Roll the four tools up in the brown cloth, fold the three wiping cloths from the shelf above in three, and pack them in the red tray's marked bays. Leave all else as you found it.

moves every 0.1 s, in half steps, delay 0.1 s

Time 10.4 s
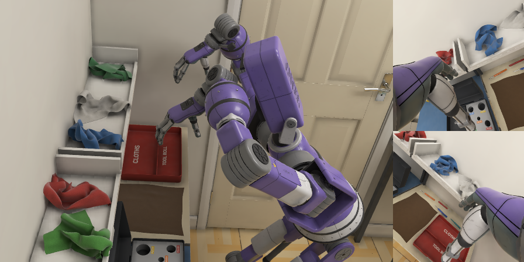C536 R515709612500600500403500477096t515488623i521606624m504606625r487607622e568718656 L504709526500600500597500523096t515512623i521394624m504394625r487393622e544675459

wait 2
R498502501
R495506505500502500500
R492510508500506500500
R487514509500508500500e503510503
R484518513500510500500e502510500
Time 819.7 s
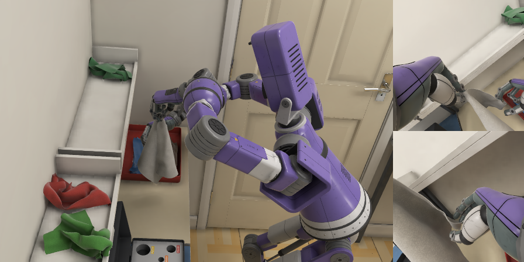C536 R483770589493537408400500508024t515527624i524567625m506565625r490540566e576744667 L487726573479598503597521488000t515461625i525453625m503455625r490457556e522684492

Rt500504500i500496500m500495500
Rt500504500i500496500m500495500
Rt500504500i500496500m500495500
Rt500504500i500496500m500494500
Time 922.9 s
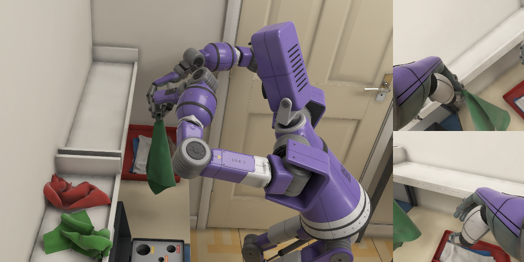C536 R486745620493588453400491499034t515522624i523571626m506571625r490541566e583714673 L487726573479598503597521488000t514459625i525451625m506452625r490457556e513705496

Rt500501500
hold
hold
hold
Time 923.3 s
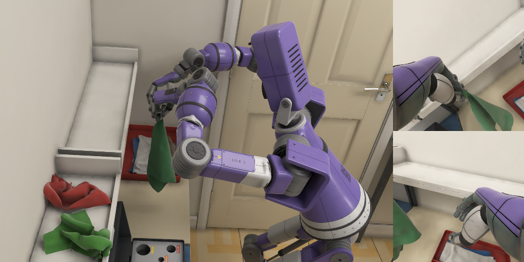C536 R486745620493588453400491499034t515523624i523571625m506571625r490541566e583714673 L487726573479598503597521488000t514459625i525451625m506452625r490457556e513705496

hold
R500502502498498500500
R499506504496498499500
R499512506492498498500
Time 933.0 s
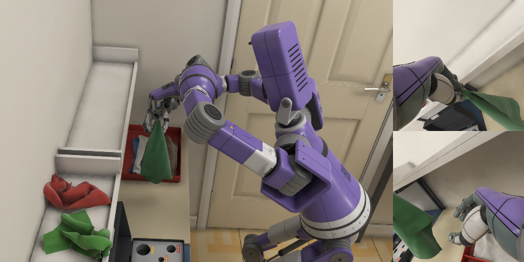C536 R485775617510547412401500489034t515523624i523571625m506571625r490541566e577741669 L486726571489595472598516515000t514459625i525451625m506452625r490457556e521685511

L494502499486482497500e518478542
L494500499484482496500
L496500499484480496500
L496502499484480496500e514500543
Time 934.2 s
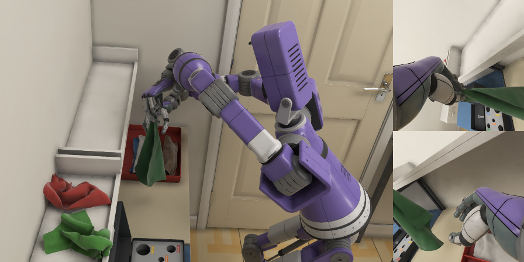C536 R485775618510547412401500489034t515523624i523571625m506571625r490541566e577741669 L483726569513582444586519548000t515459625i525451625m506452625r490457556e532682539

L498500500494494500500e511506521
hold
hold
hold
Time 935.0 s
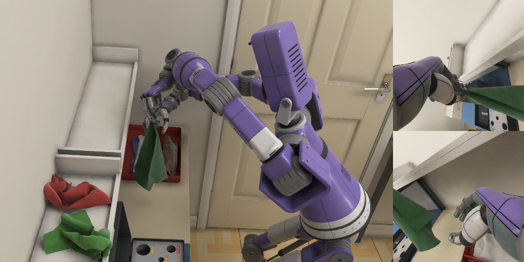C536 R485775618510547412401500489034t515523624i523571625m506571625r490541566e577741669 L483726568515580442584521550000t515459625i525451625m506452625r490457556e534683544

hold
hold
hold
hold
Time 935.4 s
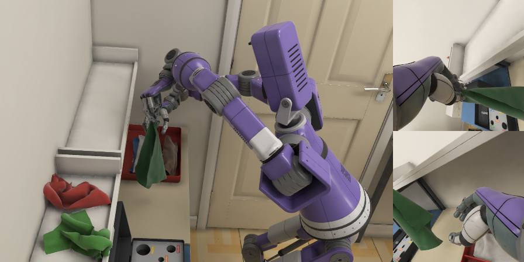C536 R485775618510547412401500489034t515523624i523571625m506571625r490541566e577741669 L483726568515580442583521551000t515459625i525451625m506452625r490457556e534683544

hold
hold
hold
hold
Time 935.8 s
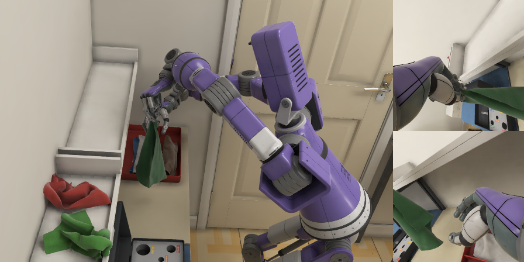C536 R485775618510547412401500489034t515523624i523571625m506571625r490541566e577741669 L483726568515580442583521551000t515459625i525451625m506452625r490457556e534683544

hold
hold
hold
hold
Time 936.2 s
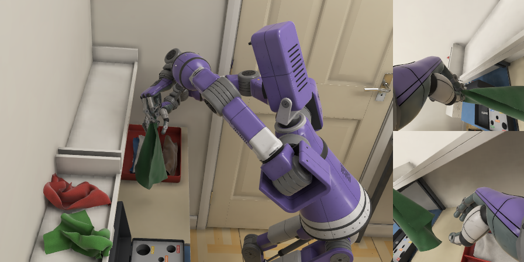C536 R485775618510547412401500489034t515523624i523571625m506571625r490541566e577741669 L483726568515580442583521551000t515459625i525451625m506452625r490457556e534683544

hold
hold
hold
hold
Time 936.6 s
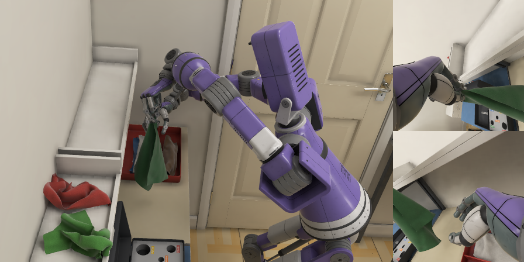C536 R485775618510547412401500489034t515523624i523571625m506571625r490541566e577741669 L483726568515580442583521551000t515459625i525451625m506452625r490457556e534683544

R503500497498502500500t500502500i500498500m500497500
R506500493498506500500t500505500m500498500
R507500489498510500500t500502500i500499500e521506507
R509500488500514500500t500505499i500498500m500498499e527506509
R510500484498516500500t500499500i500499500m500499500
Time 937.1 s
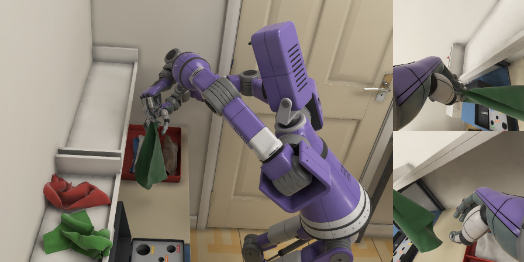C536 R485775616506546412400500493028t515526624i523569625m506569625r490541566e579741670 L483726568515580442583521551000t515459625i525451625m506452625r490457556e534683544

R513498483498518501500
R513500481498518501500
R513500481498518501500
R513502481498518500500
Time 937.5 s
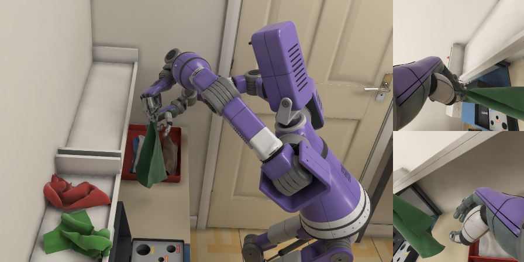C536 R487775613495546411400500505028t515526624i523568625m506569625r490541566e585741672 L483726568515580442583521551000t515459625i525451625m506452625r490457556e534683544

R513500481498518500500t500499500
R511500480498518500500
R512498478498518501500
R512498476498518501500
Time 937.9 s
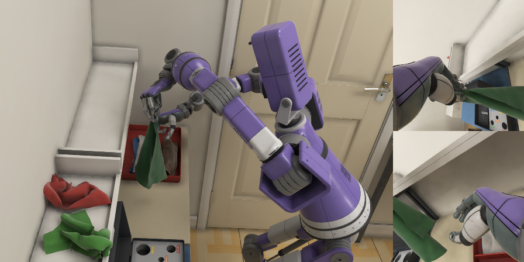C536 R489775609484544412402500518029t515525624i523568625m506569625r490541566e589738674 L483726568515580442583521551000t515459625i525451625m506452625r490457556e534683544

R514498479496516501500
R512498476496516501500
R513500481498518500500
R513500483498520500500
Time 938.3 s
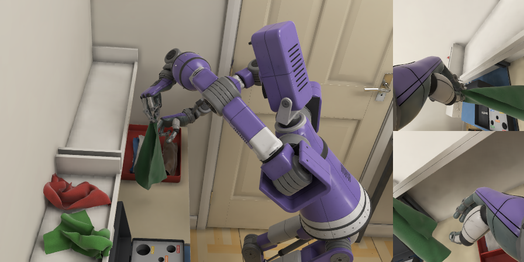C536 R492774604473541413405500530029t515525624i523568625m506569625r490541566e587728674 L483726568515580442583521551000t515459625i525451625m506452625r490457556e534683544

R513504483498520500500
R511504480498518500500
R509502480500518500500
R508502477500518500500
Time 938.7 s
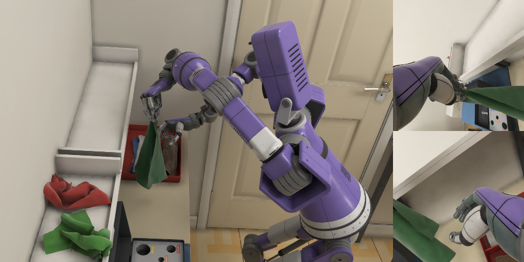C536 R493774601461540417410500543029t515525624i523568625m506569625r490541566e582720673 L483726568515580442583521551000t515459625i525451625m506452625r490457556e534683544

R508502475498518501500
R506502477498516501500
R506500477498516501500e476514490
R505500474498518501500e472524487
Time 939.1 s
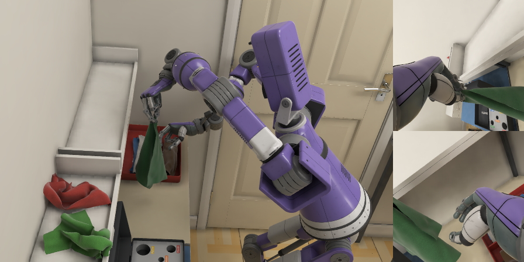C536 R495774596450539423416500554029t515525624i523568625m506569625r490541566e577720671 L483726568515580442583521551000t515459625i525451625m506452625r490457556e534683544

R506502475498518501500e470522486
R505502474498518501500e464520480
R504500476498518501500
R505502474498518501500
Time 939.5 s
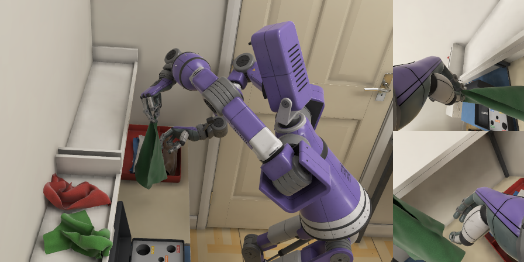C536 R495774592441537429423500564029t515525624i523568625m506569625r490541566e571724668 L483726568515580442583521551000t515459625i525451625m506452625r490457556e534683544

R505502474500518502500e463532474
R505500474499518504500e466538473
R506502477498518501500e470542472
R505500474498514501500e485558478
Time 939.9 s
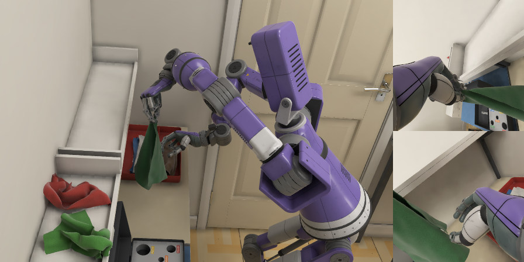C536 R496775587431536437432500573029t515525624i523568625m506569625r490541566e563730663 L483726568515580442584521551000t515459625i525451625m506452625r490457556e534683544

R503502480498512501500e502570486
R503502488500510502500e505560487
R502500492500508502500e501536490
Re500518494
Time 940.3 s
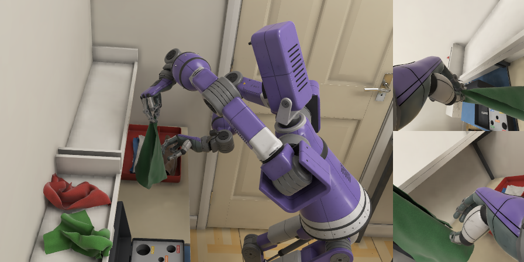C536 R496775583426535443439500580029t515525624i523568625m506569625r490541566e562741659 L483726568515580442584521551000t515459625i525451625m506452625r490457556e534683544

hold
hold
hold
hold
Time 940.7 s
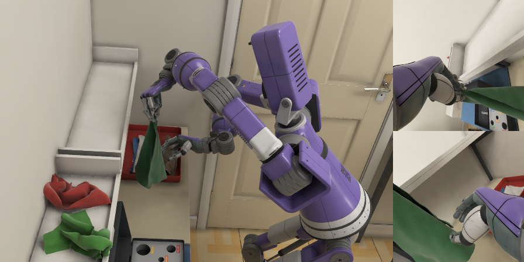C536 R496775583424534444441500580029t515525624i523568625m506569625r490541566e561744659 L483726568515580442583521551000t515459625i525451625m506452625r490457556e534683544

hold
hold
hold
hold
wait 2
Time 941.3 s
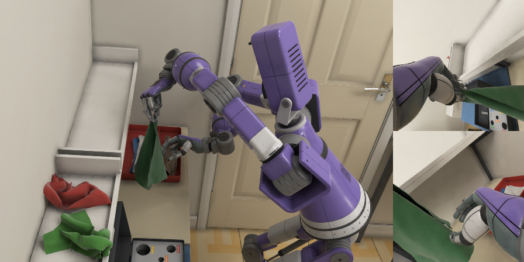C536 R496775583424534444441500580029t515525624i523568625m506569625r490541566e561744659 L483726568515580442583521551000t515459625i525451625m506452625r490457556e534683544

R500494500498500501500
R498488500497500503500
R496482499497500505500
R497478497494500507500
R497472497494500509500
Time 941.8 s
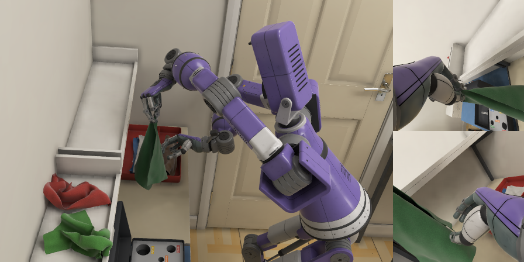C536 R496772583424532444441500580029t515525624i523568625m506569625r490541566e562743659 L483726568515580442583521551000t515459625i525451625m506452625r490457556e534683544

R495470497493500511500
R494468499491500512500
R494468499491500512500e498494500
R494468499491500510500e496490499
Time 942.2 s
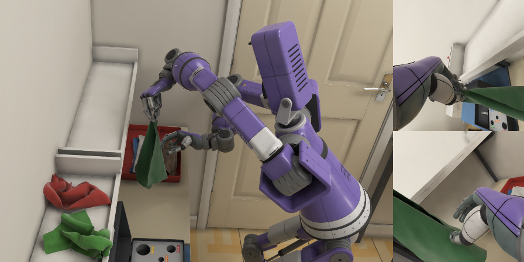C536 R495766582422523442441500580029t515525624i523568625m506569625r490541566e562743659 L483726568515580442583521551000t515459625i525451625m506452625r490457556e534683544

R493468496493500511500
R495468497493500511500
R495468497491500510500
R495468497491500510500
